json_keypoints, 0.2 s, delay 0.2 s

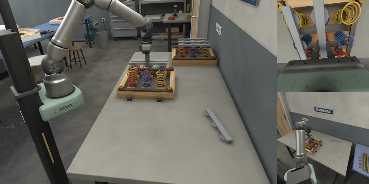R 555 -174 171, 0 0 -100, -76 -65 0, 23. Base. Camera -252 -1086 628, 54 69 -48, 76 -64 -6
{"arm": {"points": [555.4, -174.5, 291.2, 571.4, -160.4, 171.2, 538.6, -188.6, 171.3]}, "base": [0.0, 0.0, 0.000]}

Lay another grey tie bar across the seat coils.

{"arm": {"points": [555.1, -174.7, 288.9, 562.5, -168.1, 168.9, 547.0, -181.2, 169.0]}, "base": [0.2, 0.1, 0.000]}
